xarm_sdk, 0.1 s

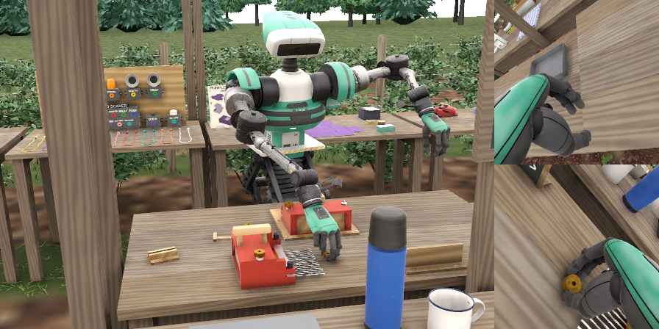R 727 -229 855, 0 1 -100, 100 5 0, 19, tips 15 29 124, 24 64 125, 6 62 125, -10 41 58, -21 40 53. L 432 378 1008, 0 1 -100, -100 -8 0, 32, tips 15 -23 124, 24 -70 126, 6 -70 125, -10 -40 66, -21 -39 59. Base. Camera 1879 -911 1505, -90 35 -28, 37 93 -3
right.set_servo_cartesian([727.5, -229.1, 855.4, -179.9, -0.3, 92.9])
right.set_gripper_position(173)
right.move_thumb(15.3, 28.6, 124.1)
right.move_index(24.2, 64.2, 125.5)
right.move_middle(6.0, 62.1, 125.3)
right.move_ring(-9.9, 41.0, 58.5)
right.move_little(-21.4, 40.3, 52.9)
left.set_servo_cartesian([431.6, 377.7, 1008.2, -180.0, 0.9, -85.4])
left.set_gripper_position(282)
left.move_thumb(15.0, -23.1, 124.4)
left.move_index(24.1, -70.2, 125.8)
left.move_middle(6.1, -69.9, 125.0)
left.move_ring(-10.0, -40.2, 65.7)
left.move_little(-21.1, -38.9, 59.3)
base.move(0.0, 0.0, 0.0)

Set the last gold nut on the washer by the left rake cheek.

right.set_servo_cartesian([727.7, -229.0, 875.0, -179.8, -0.3, 93.0])
right.set_gripper_position(44)
right.move_thumb(16.2, 39.1, 121.6)
right.move_index(23.1, 58.2, 123.5)
right.move_middle(5.6, 57.6, 124.0)
right.move_ring(-9.9, 41.5, 56.3)
right.move_little(-21.4, 41.3, 51.4)
left.set_servo_cartesian([431.7, 377.8, 1008.2, -180.0, 0.9, -85.4])
left.set_gripper_position(281)
left.move_thumb(15.3, -22.6, 124.3)
left.move_index(24.1, -71.1, 125.0)
left.move_middle(6.1, -70.6, 125.0)
left.move_ring(-10.0, -40.4, 65.4)
left.move_little(-20.7, -38.9, 59.2)
